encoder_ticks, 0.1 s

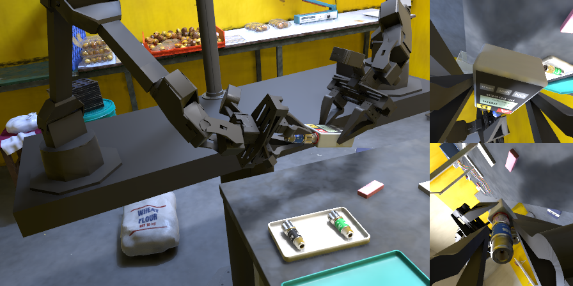R joints 35 24 112 102 54 161, 375 -57 932, -1 95 -31, -41 -29 -86, 30. L joints 45 23 100 62 36 -90, 364 23 913, 1 -74 -67, 100 1 0, 54. Camera 900 -416 1245, -84 30 -45, 38 92 -10
2443,2321,3319,3207,2657,3875,30,2555,2307,3188,2751,2459,1021,54

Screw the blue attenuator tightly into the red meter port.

2443,2321,3319,3205,2656,3628,30,2555,2307,3188,2751,2459,1021,44
